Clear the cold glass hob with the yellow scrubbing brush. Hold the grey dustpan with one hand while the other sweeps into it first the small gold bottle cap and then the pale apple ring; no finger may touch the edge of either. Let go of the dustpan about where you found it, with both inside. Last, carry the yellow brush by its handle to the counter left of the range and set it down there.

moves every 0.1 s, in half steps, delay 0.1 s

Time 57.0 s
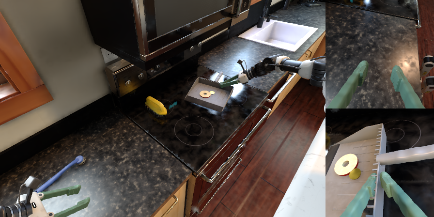C544 R586683491422559524538513592002e658605401 L425653308551567554572500431046e421589201

hold
R498498499499500502500
R501500498499500502540
hold
hold
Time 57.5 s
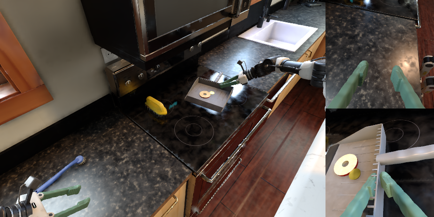C544 R586683492423558524539513591002e659605401 L425653308551567554572500431046e421589201

hold
hold
hold
hold
hold
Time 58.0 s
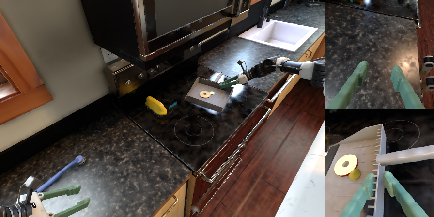C544 R586682491422558524539513591027e659605401 L425653308551567554572500431046e421589201

hold
hold
hold
hold
R503488499
R510470497
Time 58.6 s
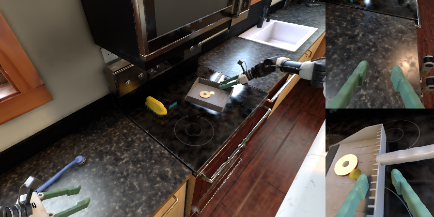C544 R587682491422558524539514591046e659605401 L425653308551567554572500431046e421589201

R513446492501500498500
R510426484
R488428473501502498500
R451452458501506498500
R419478447503508499500
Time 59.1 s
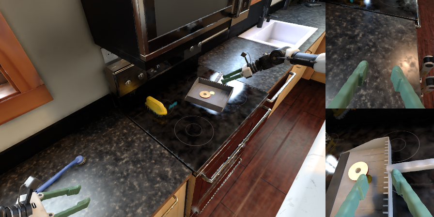C544 R584666485424559527541512590046e671595397 L426653308551567554572500431046e421589201

R407492443503510499500
R405498445503510499500e499494502
R407496445503510499500e489502507
R407496445503508499500
R407500443503508497500
